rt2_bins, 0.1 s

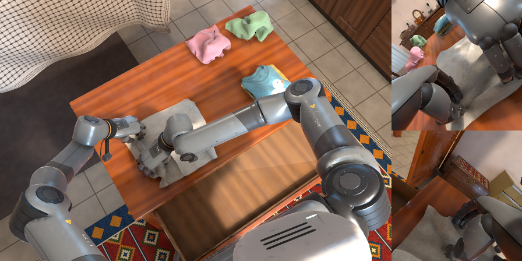R 453 57 776, 1 1 -100, 3 100 1, 42, tips 17 16 123, 26 75 125, 6 75 125, -15 75 121. L 585 77 776, 1 -1 -100, -4 100 -1, 8, tips 17 -35 122, 25 -59 124, 6 -60 124, -13 -56 121. Base. Camera 143 73 1834, 32 -17 -93, -50 -87 -1

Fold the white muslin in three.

0 128 128 128 128 128 128 157 128 133 128 128 126 128 128 127 128 129 124 128 128 129 128 128 128 128 227 128 128 128 128 128 128 128 128 128 128 128 128 128 128 128
